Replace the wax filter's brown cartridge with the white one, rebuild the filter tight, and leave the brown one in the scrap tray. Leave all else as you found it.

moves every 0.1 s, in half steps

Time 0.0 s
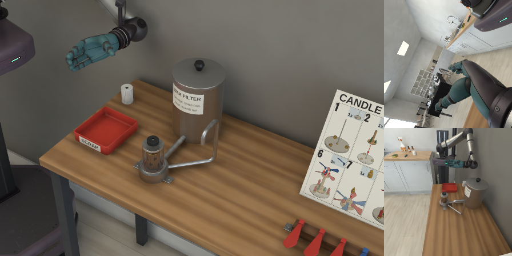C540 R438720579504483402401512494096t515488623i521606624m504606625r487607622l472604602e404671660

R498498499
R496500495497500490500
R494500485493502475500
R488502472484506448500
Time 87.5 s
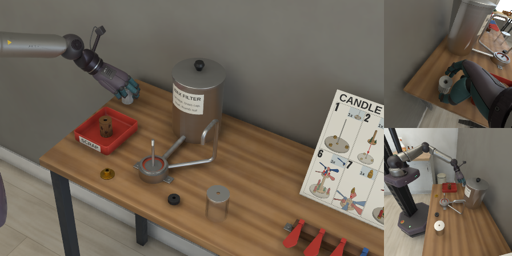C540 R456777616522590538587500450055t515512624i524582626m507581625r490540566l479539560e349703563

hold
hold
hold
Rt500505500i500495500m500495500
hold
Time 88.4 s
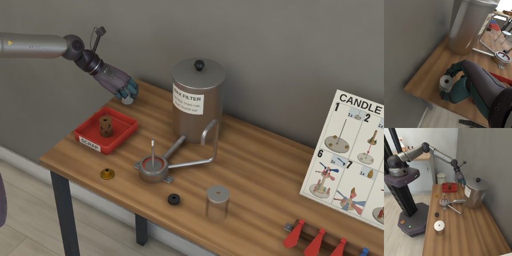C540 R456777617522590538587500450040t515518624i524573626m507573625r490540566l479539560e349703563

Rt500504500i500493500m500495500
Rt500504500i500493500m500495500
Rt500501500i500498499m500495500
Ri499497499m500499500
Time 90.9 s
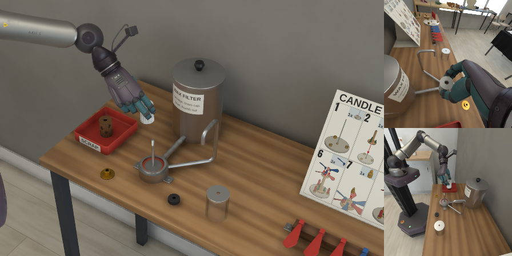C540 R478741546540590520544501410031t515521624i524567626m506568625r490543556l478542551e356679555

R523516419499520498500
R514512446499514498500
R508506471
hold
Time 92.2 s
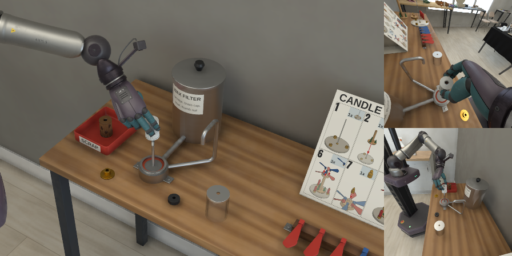C540 R481743535542589516535500406031t515521624i524567626m506568625r490543556l478542551e361680557

R506516490499500504500
R505522495
R501532498
R499542498
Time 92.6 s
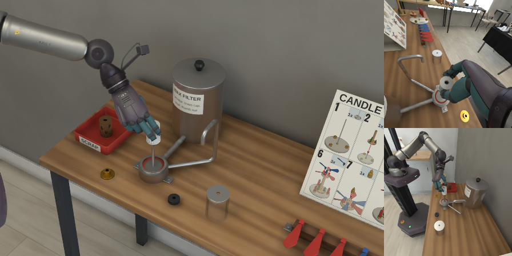C540 R482747534540590515535500406031t515521624i524567626m506568625r490543556l478542551e363681558

R499556496
R499566496e511536518
R499574496
R499576496
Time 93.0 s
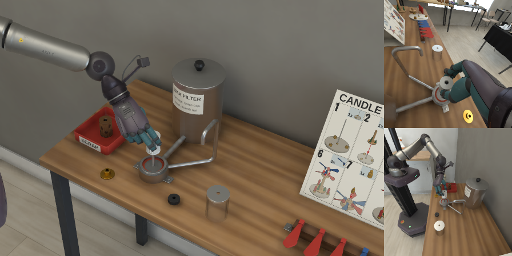C540 R482755534540590515535500406031t515521624i524567626m506568625r490543556l478542551e365686560

R499570496
R499562496
R499546496
R499534498
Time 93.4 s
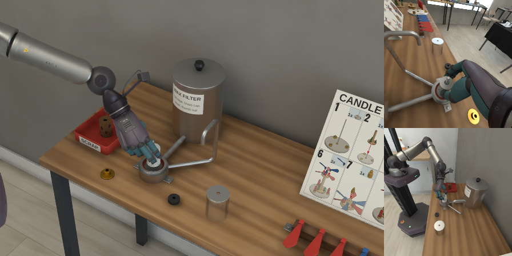C540 R482767534540590515535500406031t515521624i524567626m506567625r490543556l478542551e367691562

R499518498
hold
hold
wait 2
R499500498501498502500t500509498i499495499m500497499
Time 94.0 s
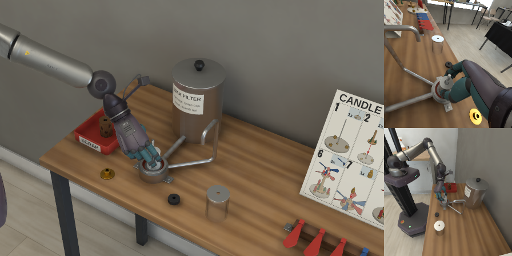C540 R482770534540590515535500406031t515521624i524567626m506567625r490543556l478542551e368692563

Rt500503500i500498500m500499500
R499500496500498500500t500499500i500501500m500501500
R497496497500498500500t500497500i500503500m500503500
R490482494t500495500i500505500m500505500
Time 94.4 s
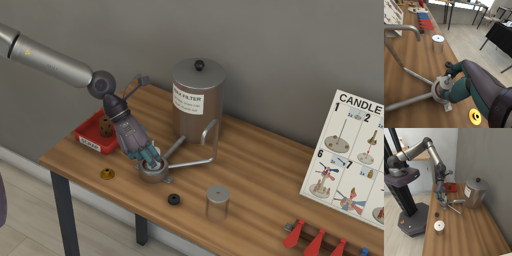C540 R482770534539591516536501407035t515519625i524568626m506569625r490543556l478542551e368691563

R481462491t500489500i500515500m500513500r500500503l500499504
R455442486t500494500i500512500m500511500r500499504l500499503
R424436481500502500500r500498507l501498506
R389462481498502501500r500499504l500499503
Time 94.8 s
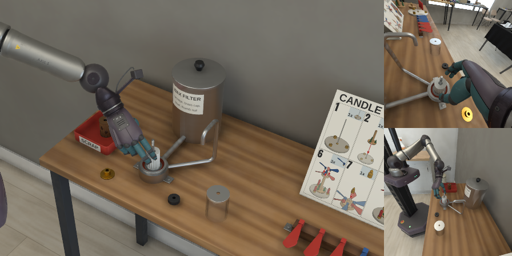C540 R476762532539591516536501407055t515511625i524582626m506581625r490541560l478540555e361686560

R364496482499500502500r499501504l500500503
R356526482499498502500i500499500r500500502l500500502
R361536485499498502500r500500502
R388532485499498502500
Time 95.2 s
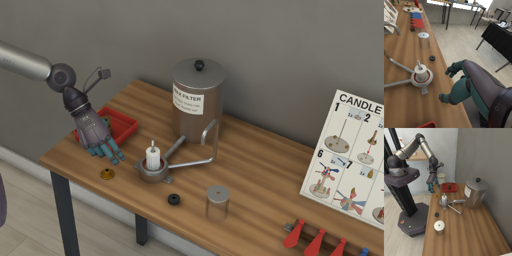C540 R454764530539591515536500407055t515512624i524581626m506582625r490541564l478540558e340685554

R418524489r500499501l501500501
R452514492r500499501
Rr500499501
hold
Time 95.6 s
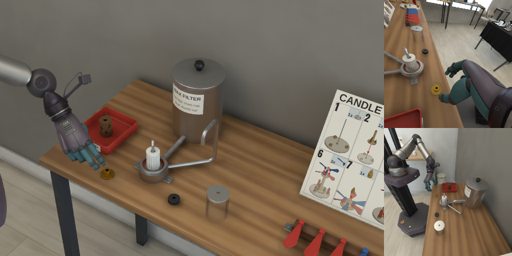C540 R444767529538591515537500407055t515512624i524581626m506582625r490540565l479539559e330687549

hold
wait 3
Rt501498500i499504500m500495498
Rt500491501i496512501m499482489
Rt500482500i494520499m499469472
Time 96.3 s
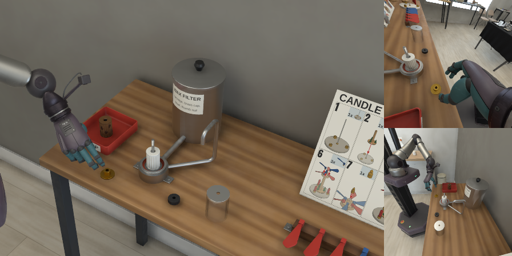C540 R443767529538591515537500407055t515511625i524583626m506578624r490540566l479540559e330687549

Rt500480499i494519498m500469461
Rt500485498i494512497m501481463
Ri497505498
hold
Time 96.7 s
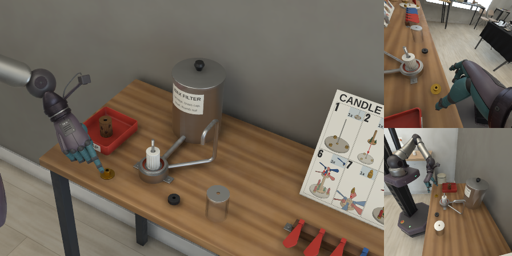C540 R443767529538591515537500407070t515489623i515605624m506543578r490540566l479540559e330687549

Rm500500496
hold
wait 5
R504510499t500510501i499490502
R507520502t500517501i499481502
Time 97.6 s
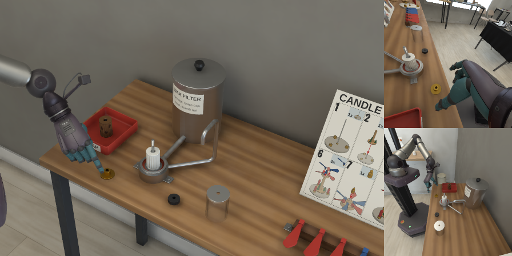C540 R443767529538591515537500407068t515490623i515603624m506543574r490540566l479540559e330687549

R511530503t500515501
R514534505t500513500i500488500
R514536505t500514500i500489500
R514534505t500514500i500488500
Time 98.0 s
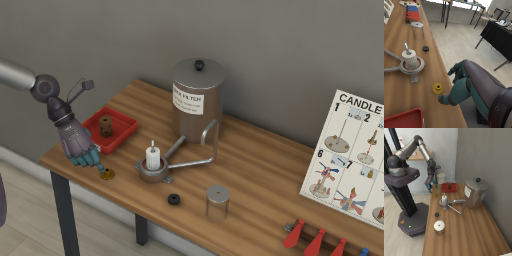C540 R445772530538591515537500407039t515509624i515583625m506543574r490540566l479540559e333689552

R514534505t500512500i500488500
R513536503t500509500i500495500
R516536504t500501500i500495500
R514534505t500502500
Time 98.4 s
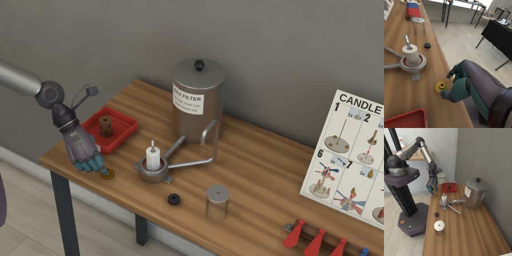C540 R448778531538591515537500407022t515521624i515573626m506543574r490540566l479540559e337692556

R511530503i501496500
R511524501t501507499i501492499m500500499r500500499l500500499
R506516500t500502500i500497500m500500501r500500501l500499500
Ri499501500
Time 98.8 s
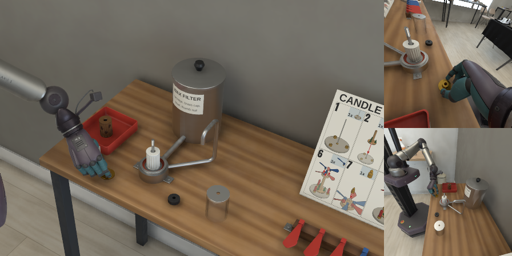C540 R450782532538591515537500407015t515525624i516567625m506543573r490540565l479539559e340695558

Rr500500501l500500501
hold
hold
Rt500505500i500495500
hold
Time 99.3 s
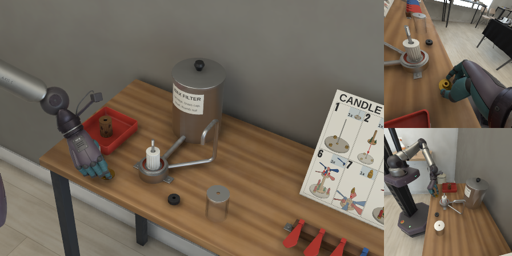C540 R450783532538591515537500407017t515524624i515569626m506543575r490540566l479539560e340695558

R501498498t500505500i500494500
Rt500505500i500494500
Rt500504500i501494500
Rt500504500i501494500
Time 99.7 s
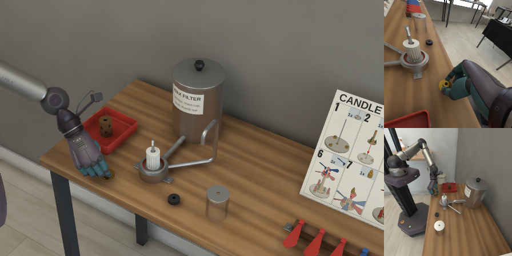C540 R450783532538591515537500407008t515530624i515563626m506543575r490540566l479539560e340695558

R499500498t500501500i500498500
Rt500505498i500494498m500500499r500500499l500500499
Rt501509497i501490496m500500497r500500497l500500497
Rt501512496i502488496l501500497
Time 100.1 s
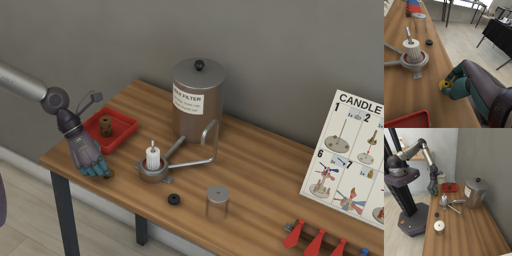C540 R450783532538591515537500407006t515531624i516560625m506543574r490540565l478539559e340695558

R499490498i502490497m500500497r500500497
R501472498t501512497i502490497m500500497r500500497l501501498
R506446498m500500497r500500497l501501498
R516416500i501489496m500500497r500500497l500500498e493466483
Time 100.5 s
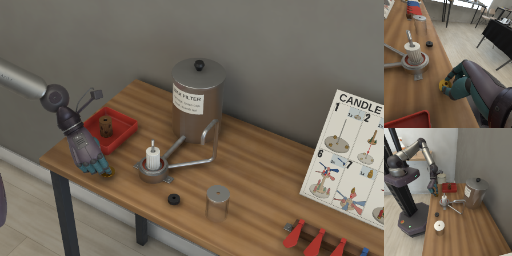C540 R450779532538591515537500407005t515532624i516560626m506544570r490540561l479540555e340693557

R534394501m500500497r500500497l500500498
R557382503
R578380505500502500500m500500497r500501497l500501498
R597380506
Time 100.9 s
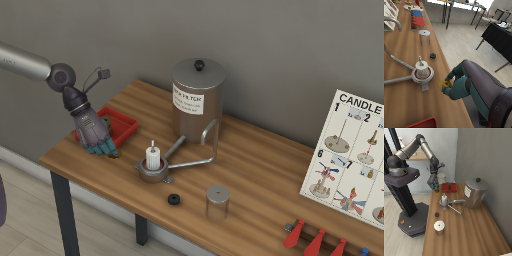C540 R458762533537592515537500407005t515532624i516560625m506544567r491540559l479540553e343686555

R607396506m500500497l500501498
R612422506500502500500t502511497r499501499
R603454505
R580484505m500501498r499501499l500501499
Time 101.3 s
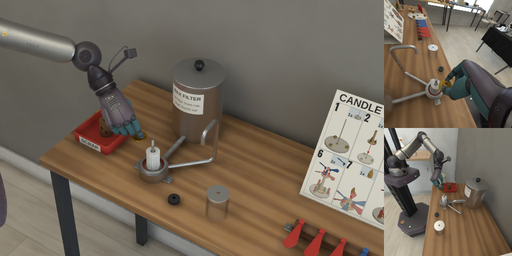C540 R475748534537592514536500407005t515532624i516560625m506544564r490541557l478541551e358681557

R552502502
R527506499
Rr500502500
hold
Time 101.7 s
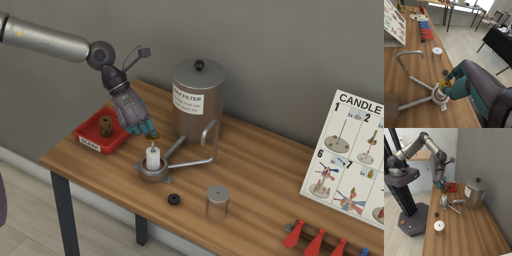C540 R482749535537592514536500407006t515532624i516560625m506545562r490542556l478542551e364682558

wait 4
R499498498
hold
hold
R499506496498502501500
R499512496
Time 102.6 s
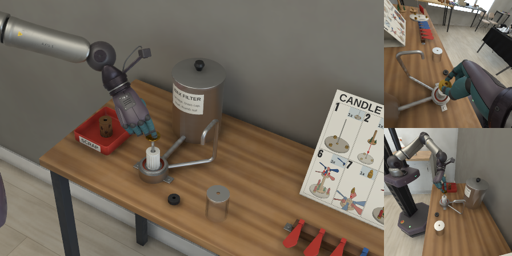C540 R482749535537592514535500406006t515532624i516560625m506545562r490543556l478542551e364682558

R501518496
R501522496
R499530496
R499540496
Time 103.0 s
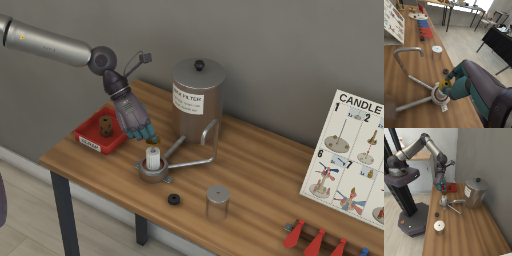C540 R482754534537592513535499406006t515532624i516560625m506545562r490543556l478542551e365684559

R499544496
R499542496
R499536496
R499526498
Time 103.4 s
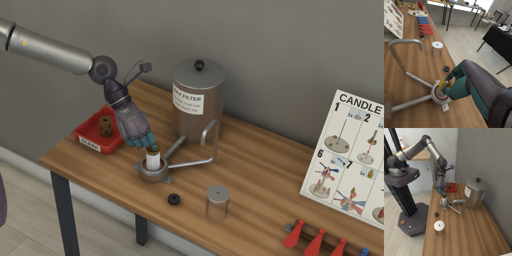C540 R482760534537592513535499406006t515532624i516560625m506545562r490543556l478542551e367687561

hold
hold
hold
hold
R499500498500498500500t501509498i501492498
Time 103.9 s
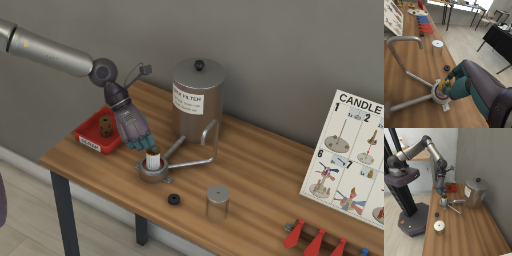C540 R482762534537592513535499406006t515532624i516560625m506545562r490543556l478542551e367688561

Rt500503499i500497499
R499500498500496500500t500499500i500501500
R497496497t500497500i500503500
R492482494t500495500i500505500
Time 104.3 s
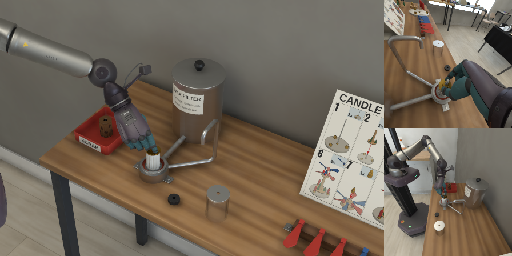C540 R482762534537592514536499407009t515529624i515563625m506545562r490543556l478542551e367687561

R489464491500500500500t500483500i500518500m500499505r500498503l500498503
R501438475499504504500t500474500i500527500m500499504r500499503
R521424457497506511500t500477500i500524500m500499509r500498506l501498506
R561430435495506518500m500500506r500499503l501500504
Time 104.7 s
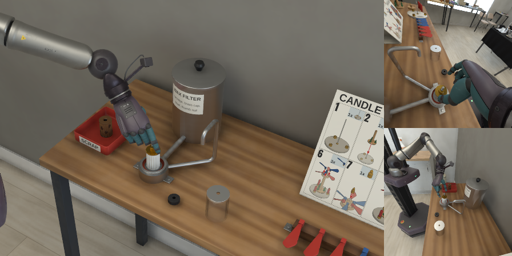C540 R483752530534593512535500406047t515504625i515590626m506543569r490541561l478540555e367683559

R594450420492506523500m500500506r500500502l501500502
R618474409491506527500m500500503r500500502l500500502e662490478
R627496405490506530500m500500502
R631510404490506530500r500500502
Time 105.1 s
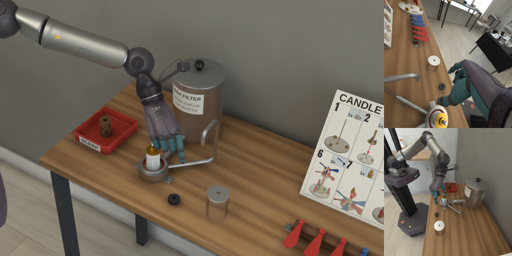C540 R500749517520598506532500405051t515501624i515592626m506543574r490541563l478540558e390679555

R629518404492506529500r500500502l500500501
R622520408493506527500
R610520416494506524500l501500501
R585518433495504518500r500499501
